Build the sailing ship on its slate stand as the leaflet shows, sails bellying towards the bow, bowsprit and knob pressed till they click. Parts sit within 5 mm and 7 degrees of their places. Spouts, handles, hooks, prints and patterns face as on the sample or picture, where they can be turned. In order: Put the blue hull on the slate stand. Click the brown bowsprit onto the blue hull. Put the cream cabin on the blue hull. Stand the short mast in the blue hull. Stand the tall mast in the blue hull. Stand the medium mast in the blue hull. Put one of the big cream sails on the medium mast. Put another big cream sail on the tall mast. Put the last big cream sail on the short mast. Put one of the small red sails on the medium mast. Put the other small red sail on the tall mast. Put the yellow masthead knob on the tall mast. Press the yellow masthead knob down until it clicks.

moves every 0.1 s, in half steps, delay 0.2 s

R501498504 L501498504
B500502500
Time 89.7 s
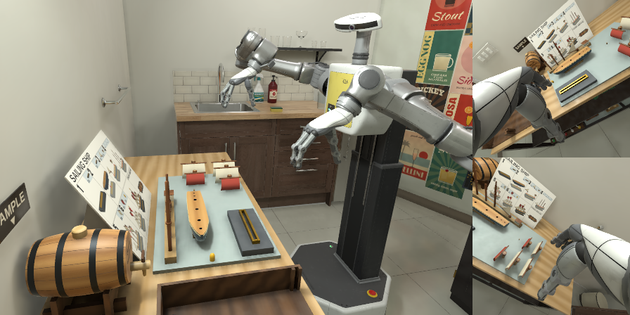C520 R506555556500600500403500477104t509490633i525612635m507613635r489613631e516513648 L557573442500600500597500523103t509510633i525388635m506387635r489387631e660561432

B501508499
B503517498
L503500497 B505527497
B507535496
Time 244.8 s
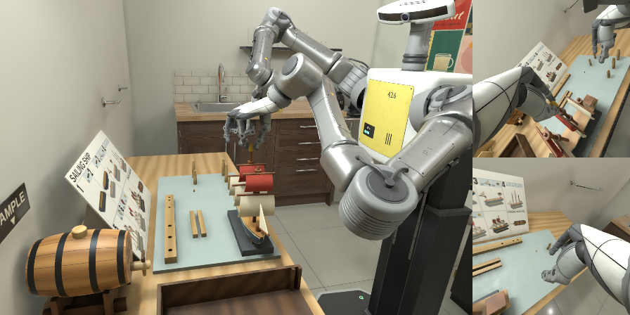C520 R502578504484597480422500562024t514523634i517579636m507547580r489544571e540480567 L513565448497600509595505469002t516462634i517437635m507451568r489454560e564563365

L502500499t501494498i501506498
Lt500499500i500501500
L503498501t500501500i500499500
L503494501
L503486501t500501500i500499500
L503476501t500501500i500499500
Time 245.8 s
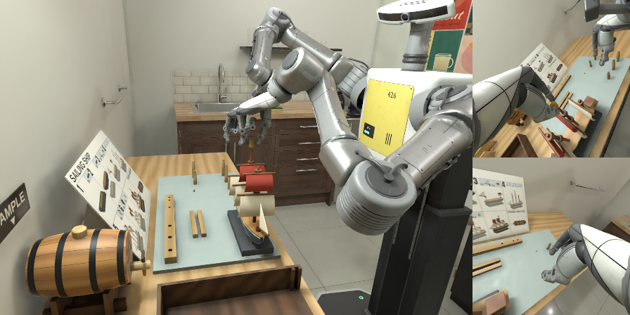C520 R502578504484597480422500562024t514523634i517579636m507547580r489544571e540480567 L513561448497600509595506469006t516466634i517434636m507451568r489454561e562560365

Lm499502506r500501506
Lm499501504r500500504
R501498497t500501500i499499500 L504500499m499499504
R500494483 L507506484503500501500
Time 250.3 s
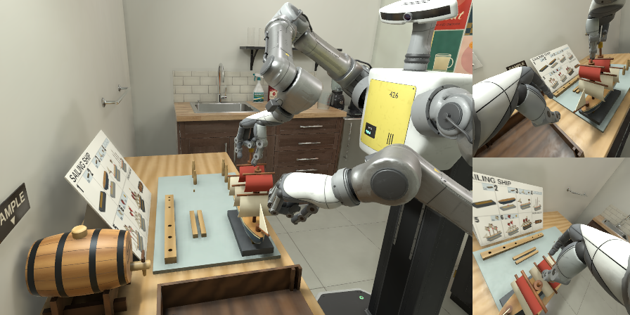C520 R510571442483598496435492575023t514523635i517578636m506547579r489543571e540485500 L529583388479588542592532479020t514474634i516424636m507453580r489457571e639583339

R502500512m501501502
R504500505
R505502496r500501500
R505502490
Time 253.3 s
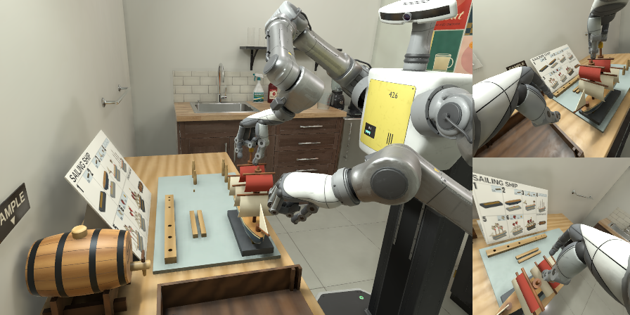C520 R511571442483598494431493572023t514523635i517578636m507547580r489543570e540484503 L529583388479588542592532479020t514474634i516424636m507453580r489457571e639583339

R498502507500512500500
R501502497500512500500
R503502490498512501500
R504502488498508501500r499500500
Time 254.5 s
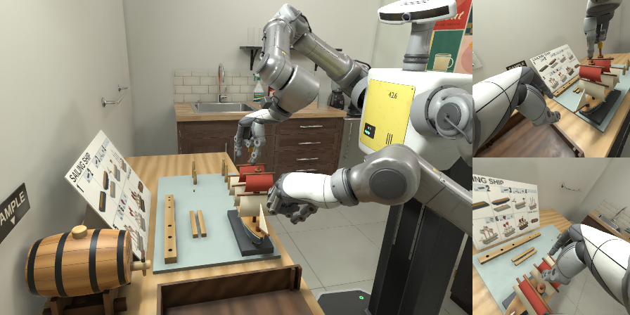C520 R510570441482598496441493581023t514523635i517578636m507547581r488543572e541486500 L528583388479588542592532479020t514474634i516424636m507453580r489457571e639583339

hold
hold
R501480504t500498500i500502500e507488497
R502460506t499494500i500506500
R510444520498498501500t499491500i500509500
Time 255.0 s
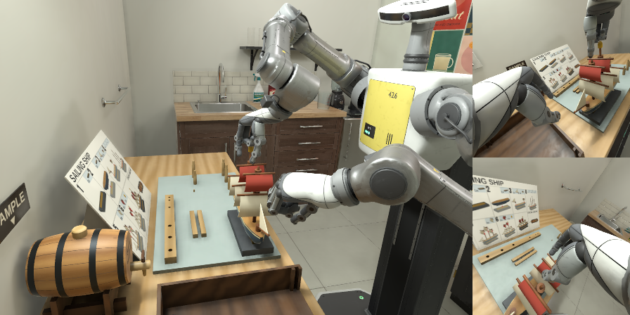C520 R510570441482598495441493581023t514523635i517578636m507547580r489543572e541486500 L528583388479588542592532479020t514474634i516424636m507453580r489457571e639583339

R518444540498496501500t499492500i500508500
R521474571496492500500
R518510596496490500500
R507532611496488500500
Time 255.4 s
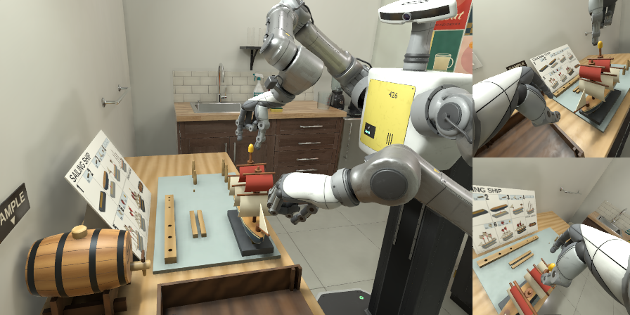C520 R512559446482598494440494579036t513515635i516587636m507547580r489543572e543478505 L529583388479588543592532479020t514474634i516424636m507453580r489457571e639583339

R494534612496488500500
R487534610496488500500
R484534609496486500500
R480534609496486501500e496508605
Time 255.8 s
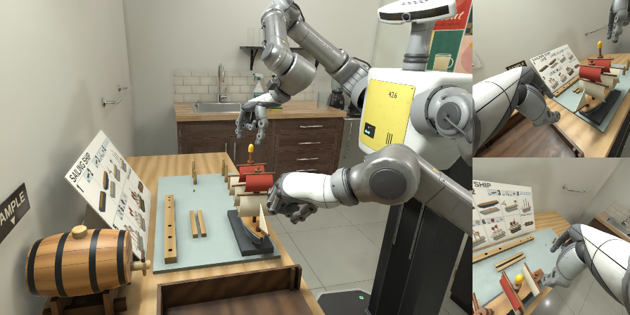C520 R512565468482598488433497574038t512514634i516588636m507547580r489543572e539474526 L528583388479588542592532479020t514474634i516424636m507453580r489457571e639583339

R477534607496488501500e502512604 L503498503498500501500
R475532602496488501500e504518606
R474530594496488500500e509520600
R480524574496492500500
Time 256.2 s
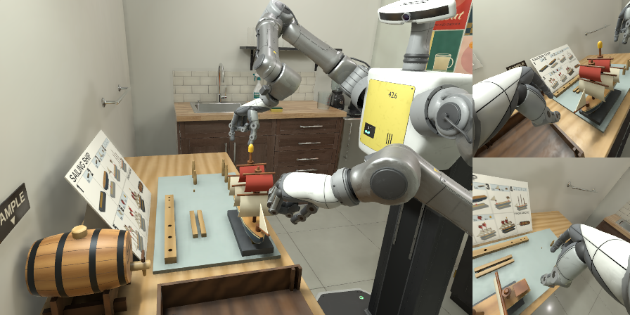C520 R507573490483597483426499567038t512514634i516588636m507547580r489543572e538476549 L529583388479588542592532478020t514474634i516424636m507453580r489457571e640583339

R486516553498494501500 L501498502
R494506528
hold
R503498501
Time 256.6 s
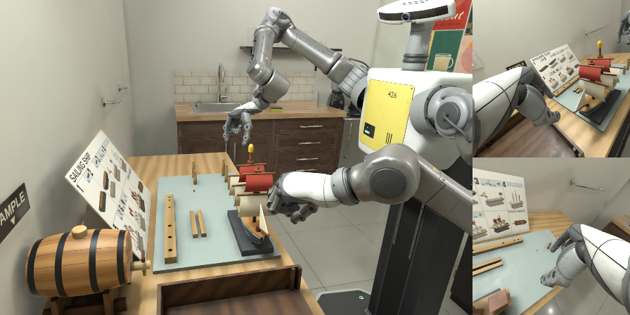C520 R502578503484597480421500562038t512514634i516588636m507547580r489543572e540480566 L528583388479588542592532478020t514474634i516424636m507453580r489457571e640583339

hold
hold
hold
hold
hold
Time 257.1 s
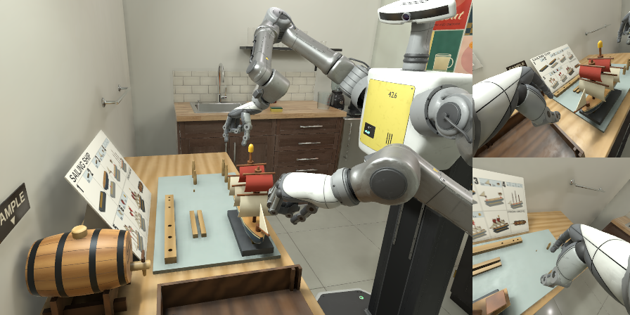C520 R502578503484597480422500562038t512514634i516588636m507547580r489543572e540480567 L528583388479588542592532478020t514474634i516424636m507453580r489457571e639583339

hold
hold
hold
hold
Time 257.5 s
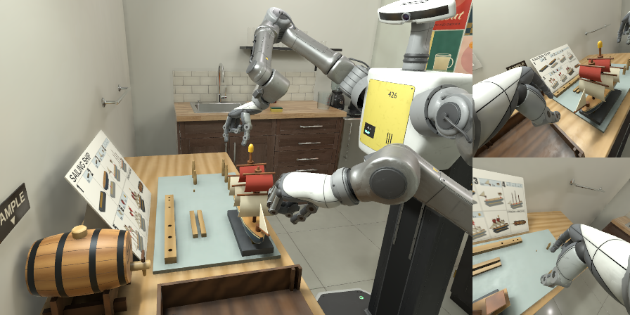C520 R502578503484597480422500562038t512514634i516588636m507547580r489543572e540480567 L528583388479588542592532478020t514474634i516424636m507453580r489457571e639583339

hold
hold
hold
hold
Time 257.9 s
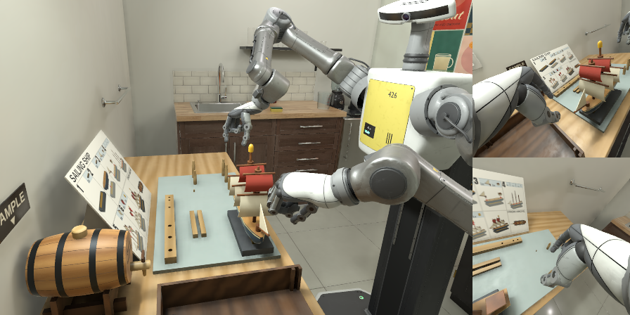C520 R502578503484597480422500562038t512514634i516588636m507547580r489543572e540480567 L528583388479588542592532478020t514474634i516424636m507453580r489457571e639583339

done
